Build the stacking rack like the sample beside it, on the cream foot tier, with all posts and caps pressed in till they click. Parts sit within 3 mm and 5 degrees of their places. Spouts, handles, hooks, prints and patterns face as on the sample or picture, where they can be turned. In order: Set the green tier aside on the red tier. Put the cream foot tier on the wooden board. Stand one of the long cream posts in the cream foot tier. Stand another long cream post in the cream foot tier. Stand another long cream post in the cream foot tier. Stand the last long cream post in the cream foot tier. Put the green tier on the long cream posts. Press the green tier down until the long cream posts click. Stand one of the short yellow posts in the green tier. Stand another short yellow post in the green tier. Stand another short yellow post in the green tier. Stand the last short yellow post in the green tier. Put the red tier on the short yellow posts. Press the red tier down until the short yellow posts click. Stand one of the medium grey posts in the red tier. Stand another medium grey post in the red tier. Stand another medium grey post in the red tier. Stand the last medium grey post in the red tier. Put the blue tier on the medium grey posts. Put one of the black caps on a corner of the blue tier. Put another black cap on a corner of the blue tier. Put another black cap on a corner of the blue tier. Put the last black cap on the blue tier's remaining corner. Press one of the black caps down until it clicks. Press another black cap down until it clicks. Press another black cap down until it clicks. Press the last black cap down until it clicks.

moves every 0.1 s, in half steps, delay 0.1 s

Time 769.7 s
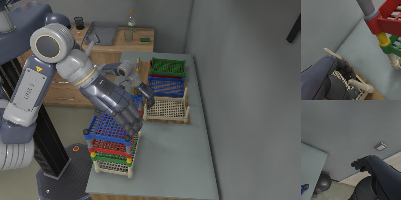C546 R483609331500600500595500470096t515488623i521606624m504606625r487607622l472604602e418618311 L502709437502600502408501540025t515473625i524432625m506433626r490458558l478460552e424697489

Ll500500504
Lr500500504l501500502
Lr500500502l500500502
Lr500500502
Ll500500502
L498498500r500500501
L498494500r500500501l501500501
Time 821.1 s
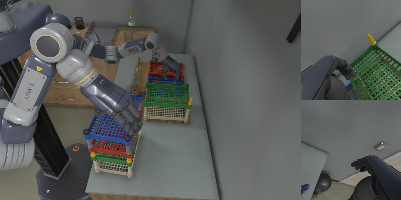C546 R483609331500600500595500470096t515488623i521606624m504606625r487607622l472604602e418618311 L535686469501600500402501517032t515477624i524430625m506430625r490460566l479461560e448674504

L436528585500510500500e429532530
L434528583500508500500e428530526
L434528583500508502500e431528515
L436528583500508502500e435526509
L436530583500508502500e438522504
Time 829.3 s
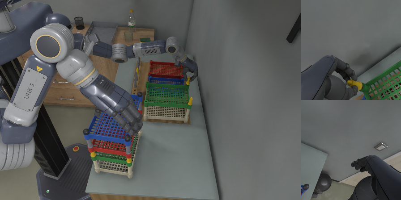C546 R483609331500600500595500470096t515488623i521606624m504606625r487607622l472604602e418618311 L564689473503600504400502505007t515465624i524443625m506443625r490457556l478458551e464661491

L498512500
hold
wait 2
Lt500495499i499502500m500503499
Lt500499500i500501500m500501500
Lt500502500i500499500m500499500
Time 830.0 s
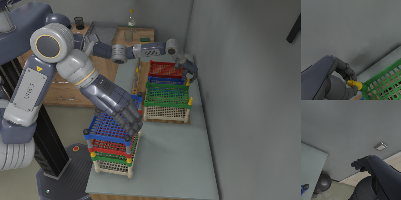C546 R483609331500600500595500470096t515488623i521606624m504606625r487607622l472604602e418618311 L564691473503600504400502505008t515465624i524443625m506443625r490457556l478458551e463663491

Lt500502500i500497500m500497500
Lt500503500i500496500m500496500
Lt500508500i500491500m500490500r500501502l500501501
Lt500508500i500490500m500490500r500503503l500502505
Lr500502506l500501504
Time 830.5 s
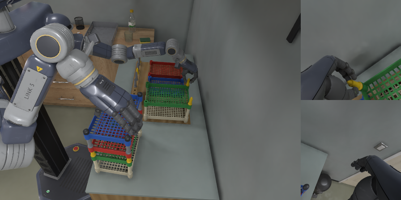C546 R483609331500600500595500470096t515488623i521606624m504606625r487607622l472604602e418618311 L564691473503600504400502505015t515469624i524439625m506439625r490457556l478459551e463663491

Lr500501504l500501503
Ll501501504
Lr500500502l501501504
Lr500500502l501500504
L496496500r500500502l500500502
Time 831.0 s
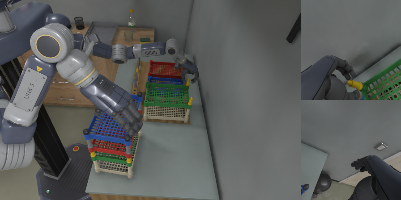C546 R483609331500600500595500470096t515488623i521606624m504606625r487607622l472604602e418618311 L564691473503600504400502505031t515476624i524430625m506430625r490460562l479461558e463663491

L496492500r500500502
L498484500r500500502
L498474498i500499500r500500502
L496460498
L494444503
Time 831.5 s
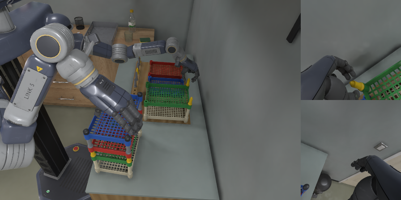C546 R483609331500600500595500470096t515488623i521606624m504606625r487607622l472604602e418618311 L564688473503600504400502505032t515476624i524430625m506430625r490460565l478461560e464661491

L480444516
L457462535
L441488552500506500500
L430508564498516502500
L427522568498522502500e447542550
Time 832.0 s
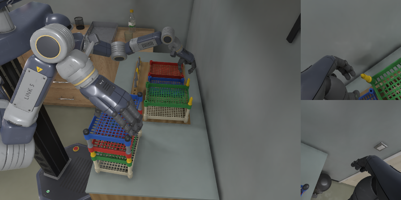C546 R483609331500600500595500470096t515488623i521606624m504606625r487607622l472604602e418618311 L556678479503600505400503507032t515476624i524429625m506430625r490460566l479461560e461662497

L427528568498520502500e442542544
L424532566498516502500e441540534
L424532566498516502500e441538528
L426532566500516502500e442536524
L426532566500514502500e444532520
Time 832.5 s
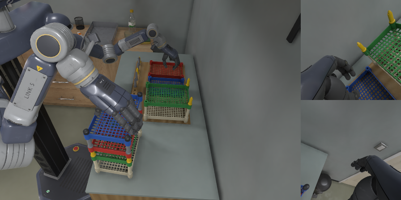C546 R483609331500600500595500470096t515488623i521606624m504606625r487607622l472604602e418618311 L536686498503600503403502524032t515476624i524429625m506430625r490460566l479461560e443675508

L426532566498514502500
L427532568498514502500
L426532566500514502500
L426530566500514502500
L426530566498516502500
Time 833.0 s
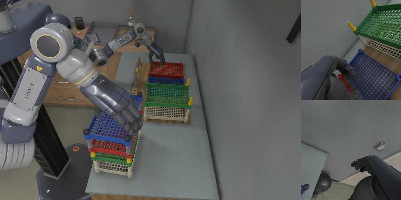C546 R483609331500600500595500470096t515488623i521606624m504606625r487607622l472604602e418618311 L517694514502600502407501536032t515476624i524429625m506430625r490460566l479461560e427683512

L426532566498516502500
L428536566500518502500
L430540564500520502500e463500514
L436546557500516502500
L445550548
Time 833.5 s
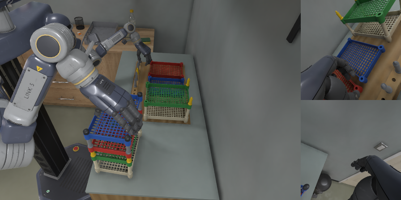C546 R483609331500600500595500470096t515488623i521606624m504606625r487607622l472604602e418618311 L497704532501600501414500550032t515476624i524429625m506430625r490460566l479461560e416686514

L461548532
L480538518500500500500
L490522505
L496506500
hold
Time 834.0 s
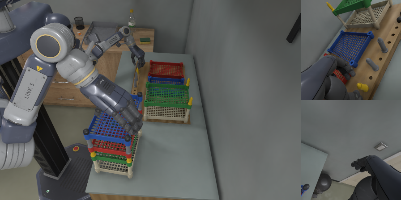C546 R483609331500600500595500470096t515488623i521606624m504606625r487607622l472604602e418618311 L487717542500600500416500555032t515476624i524429625m506430625r490460566l479461560e411688513

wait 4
L500498498
hold
hold
hold
L496508500t500496500i500504500m500505500
